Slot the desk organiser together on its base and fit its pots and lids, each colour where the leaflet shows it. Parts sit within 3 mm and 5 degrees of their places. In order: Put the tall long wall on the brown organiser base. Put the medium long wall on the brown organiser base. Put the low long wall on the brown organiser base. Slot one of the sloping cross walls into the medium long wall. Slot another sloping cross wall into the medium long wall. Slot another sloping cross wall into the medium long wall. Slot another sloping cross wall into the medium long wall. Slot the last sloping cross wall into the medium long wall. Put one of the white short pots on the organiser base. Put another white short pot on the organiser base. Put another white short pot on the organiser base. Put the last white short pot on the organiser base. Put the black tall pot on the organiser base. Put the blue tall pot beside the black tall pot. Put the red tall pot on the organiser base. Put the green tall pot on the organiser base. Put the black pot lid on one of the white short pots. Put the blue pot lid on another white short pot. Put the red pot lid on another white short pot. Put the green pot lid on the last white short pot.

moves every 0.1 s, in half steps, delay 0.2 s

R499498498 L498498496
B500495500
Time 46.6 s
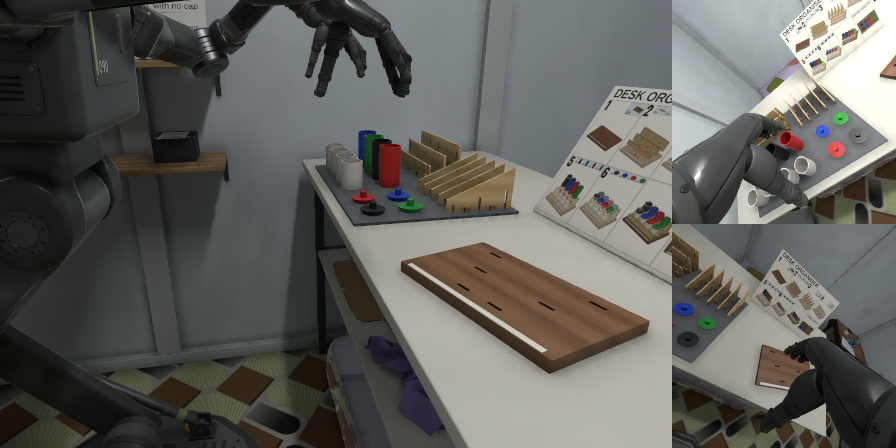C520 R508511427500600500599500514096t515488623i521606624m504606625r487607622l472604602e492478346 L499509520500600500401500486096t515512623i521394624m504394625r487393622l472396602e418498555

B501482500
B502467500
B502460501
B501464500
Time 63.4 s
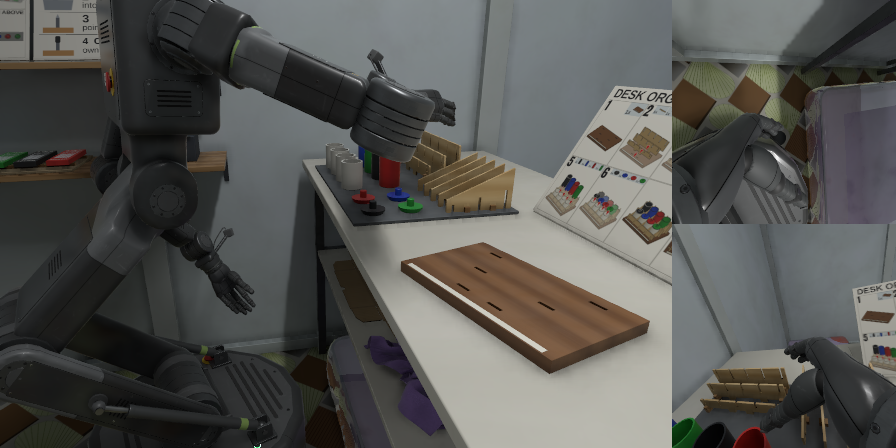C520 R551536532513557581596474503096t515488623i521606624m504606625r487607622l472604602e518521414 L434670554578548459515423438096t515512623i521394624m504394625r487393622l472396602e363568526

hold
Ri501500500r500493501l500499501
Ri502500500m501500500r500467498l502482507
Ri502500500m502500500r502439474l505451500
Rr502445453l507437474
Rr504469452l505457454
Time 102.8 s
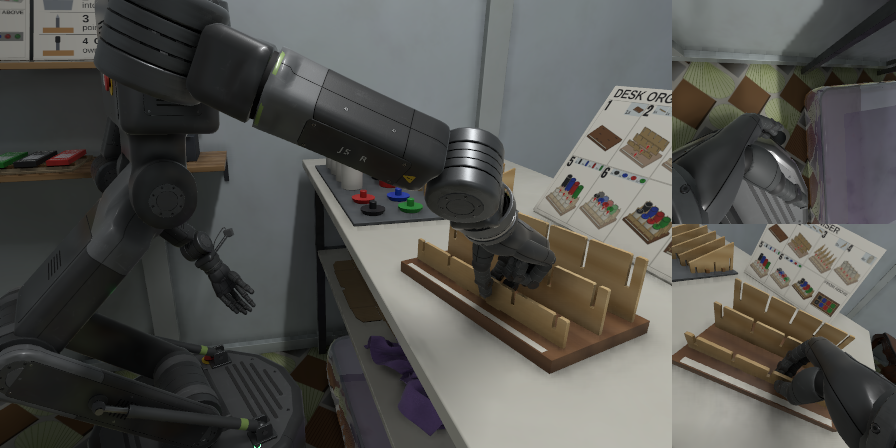C520 R549572385495596526591494542000t516540624i524554625m506555625r490543556l478542551e461496361 L434670554578548459515423438096t515512623i521394624m504394625r487393622l472396602e363568527

Rt501512495i498493497m500494497
Rt500504499i499498499m500498499
Rt500499500i500501500m500501500
Rt500499500i500502500m500502500
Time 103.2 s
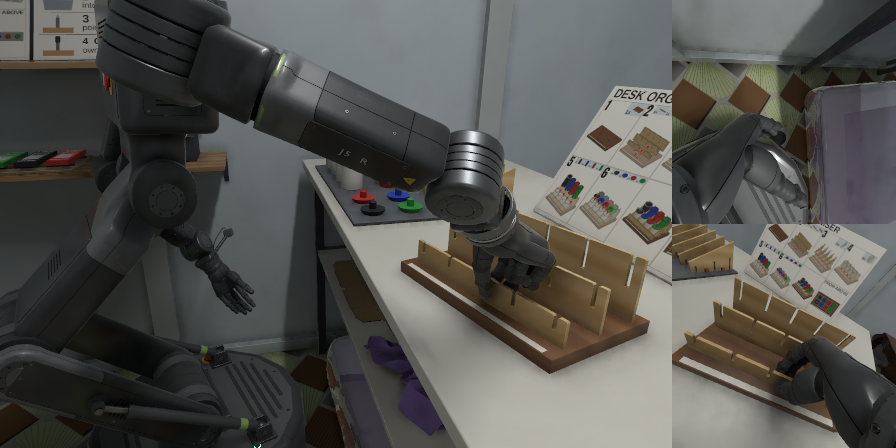C520 R550572385495596526591493541000t516539624i524554625m506555625r490543556l478542551e462496361 L434670554578548459515423438096t515512623i521394624m504394625r487393622l472396602e363568527

Rt500499500i500502500m500502500
Rt500498500i500502500m500503500
Rt500495500i500504500m500504500r500499501l500499501
Ri500504500m500504500r500499502l500500503
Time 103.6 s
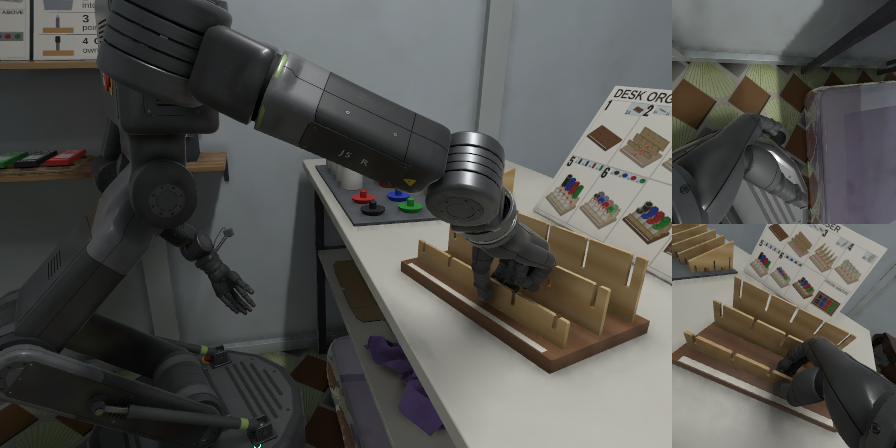C520 R550573385495597526591494542004t515537624i524556625m506557625r490543556l478542551e462496361 L434670554578548459515423438096t515512623i521394624m504394625r487393622l472396602e363568527

Rr500499505l500499503
Rr500499504l501498506
Rr500499507
Rl500500503
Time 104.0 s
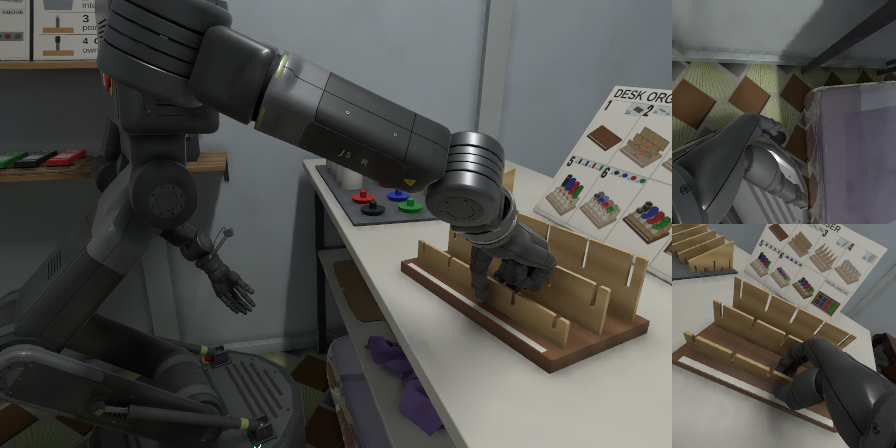C520 R550573385495597526591493542013t515533624i524560625m506561625r490542558l478541553e462496361 L434670554578548459515423438096t515512623i521394624m504394625r487393622l472396602e363568527

Rr500499504l500500502
Rr500500502
hold
hold
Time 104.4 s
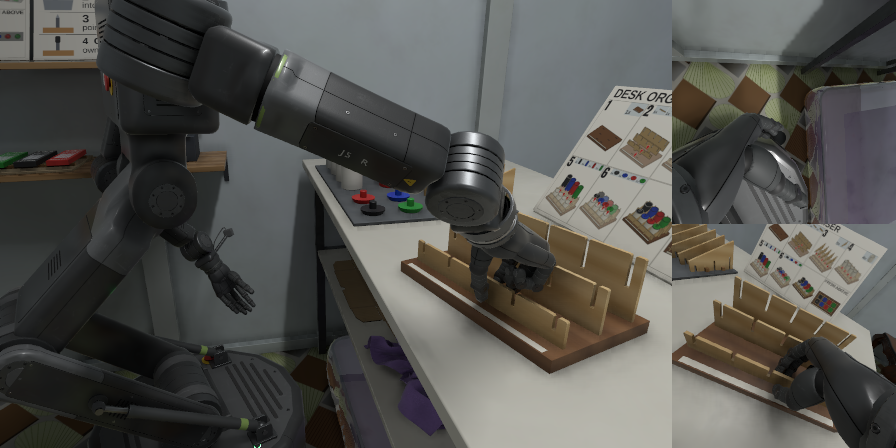C520 R550573385495597526591494542013t515532624i524561625m506561625r490540565l478539559e462496361 L434670554578548459515423438096t515512623i521394624m504394625r487393622l472396602e363568527

R501466502l500500501
R500430504500498500500
R503398521498494496500
R506394548497490493500t500497500i500504500m501503500
R515424587492480488500
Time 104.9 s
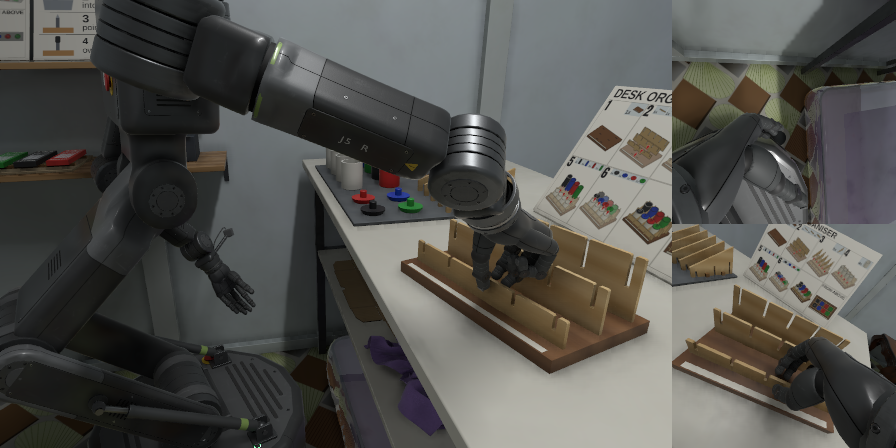C520 R550566385495597526591493542013t515532624i524561625m506561625r490540566l478539560e460494360 L434670554578548459515423438096t515512623i521394624m504394625r487393622l472396602e363568527

R519466621491472484500
R524490642490466483500m500501500
R524494642491466480500
R522494641491466480500
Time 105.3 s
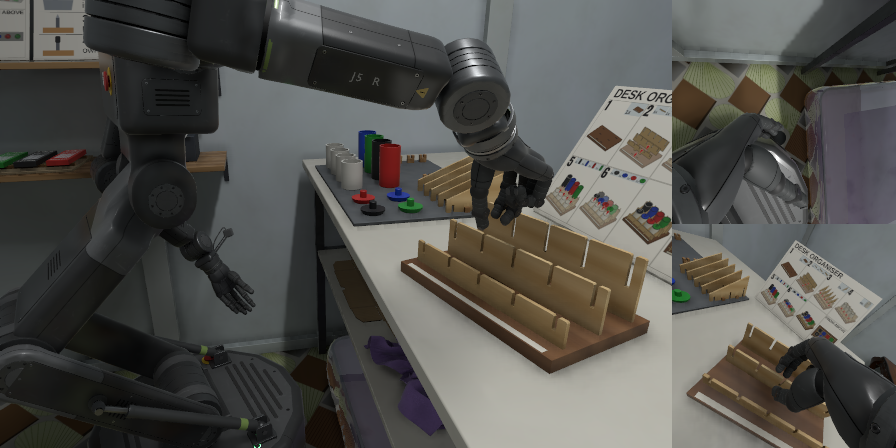C520 R552551400500598521584488554019t515530624i524564625m507564625r490540566l478539560e460489360 L434670554578548459515423438096t515512623i521394624m504394625r487393622l472396602e363568527

R522496641491468480500
R523496643491468480500
R522496641491468480500
R521496640491466480500
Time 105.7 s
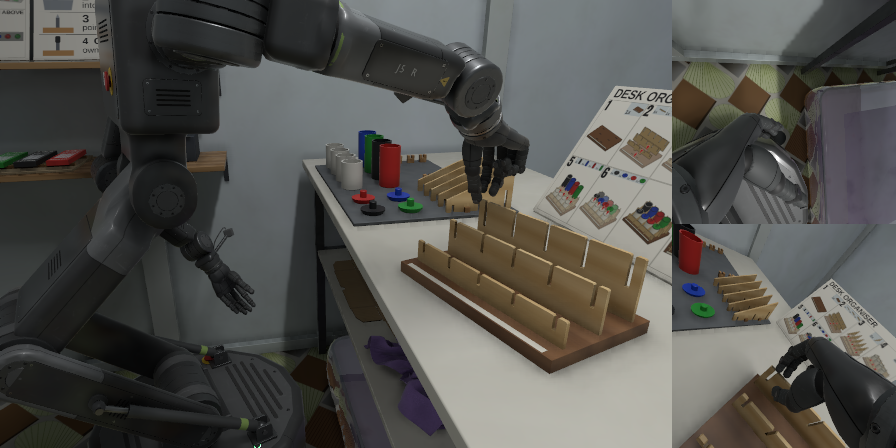C520 R557551429509598515566483573020t515530624i524565625m507564625r490541566l478539560e475489364 L434670554578548459515423438096t515512623i521394624m504394625r487393622l472396602e363568527

R523494639490466478500
R523496639490468478500
R522496641491468480500
R522496641489468481500e588514583
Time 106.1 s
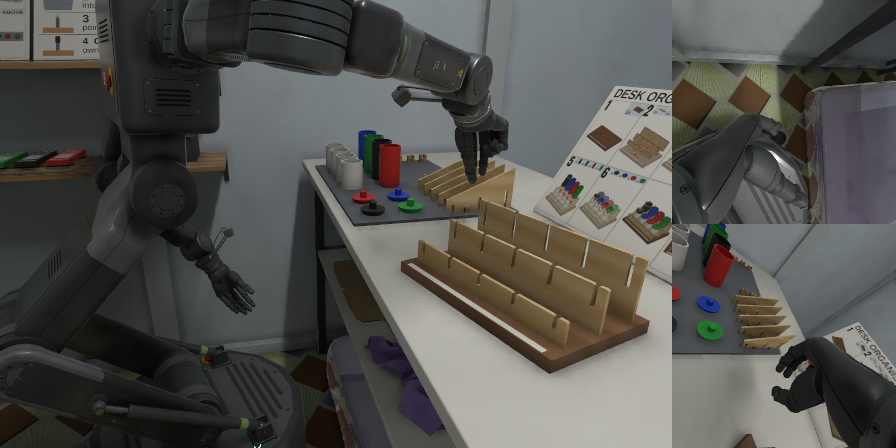C520 R562550457520597512544480587020t515530624i524565625m507564625r490541566l478539560e493492373 L434670554578548459515423438096t515512623i521394624m504394625r487393622l472396602e363568527

R523494639488468479500e583506592
R523494639490466478500e575506598
R520496638491466480500e568506608
R521498640491466480500e560506615
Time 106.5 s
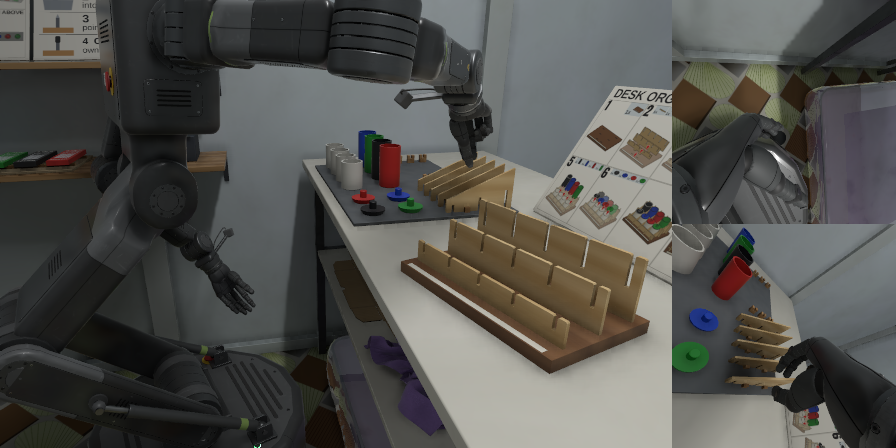C520 R567549486531594511520483596020t515530624i524565625m507564625r490541566l478539560e512495391 L434670554577548459515423438096t515512623i521394624m504394625r487393622l472396602e362568526

R523498639491468480500e552506621
R522502637491468480500e540508624
R520508629491470480500
R513532588493478485500
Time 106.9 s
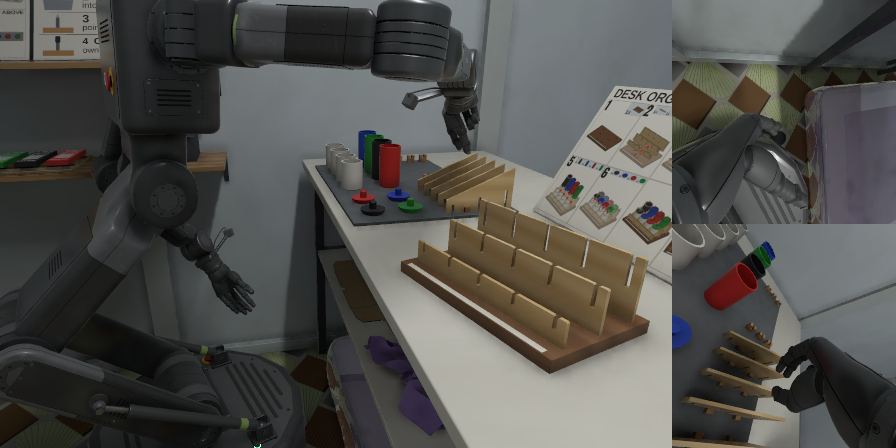C520 R572549514541590513495488599020t515530624i524565625m507564625r490541566l478539560e524496414 L434670554577548459515423438096t515512623i521394624m504394625r487393622l472396602e362568526

R505554541
R502546510501498497500
hold
hold
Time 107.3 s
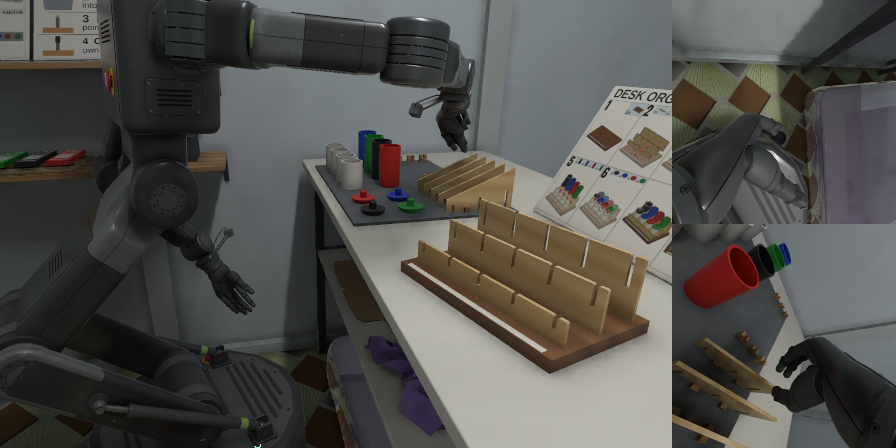C520 R575555534547587515478495597020t515530624i524565625m507564625r490541566l478539560e528501434 L434670554577548459515423438096t515512623i521394624m504394625r487393622l472396602e362568526

hold
hold
hold
R499500498
R498500496
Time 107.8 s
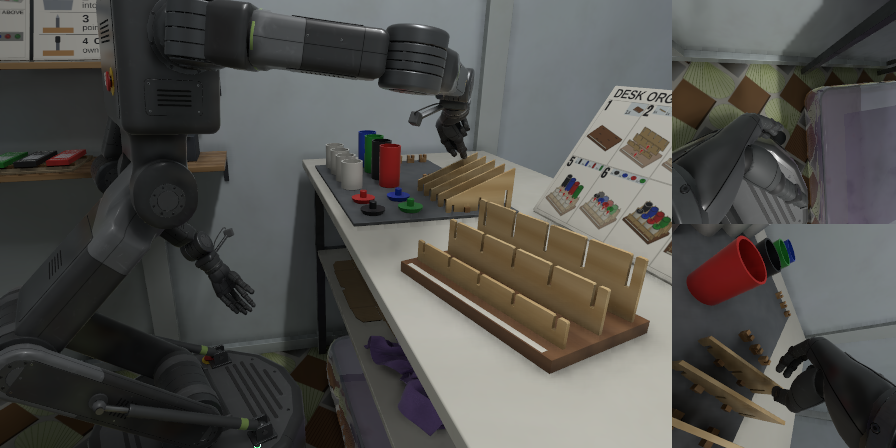C520 R575557534548586516478494597020t515530624i524565625m507564625r490541566l478539560e528502434 L434670554578548459515423438096t515512623i521394624m504394625r487393622l472396602e362568526

hold
hold
hold
R500512500
R500524500
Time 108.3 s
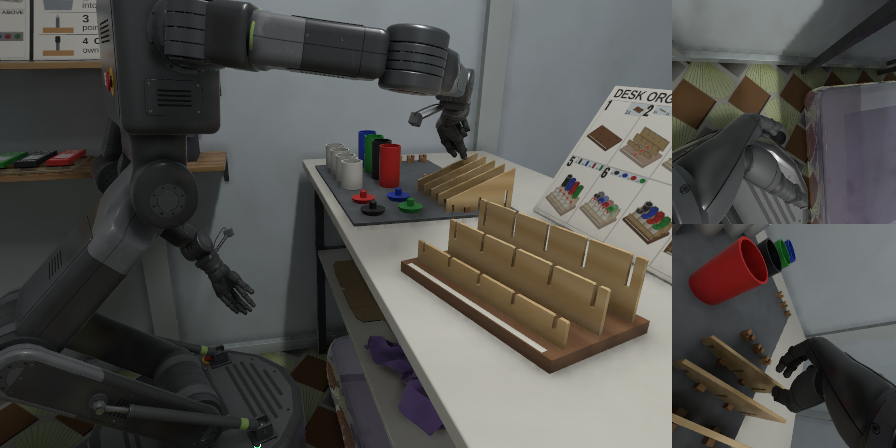C520 R575557533548586516478494597020t515530624i524565625m507564625r490541566l478539560e528502433 L434670554577548459515423438096t515512623i521394624m504394625r487393622l472396602e362568526

R500532500500498500500
R501530502t500503500i500498500m500498500
R500522500t500505500i500496500m500495500
R498512501
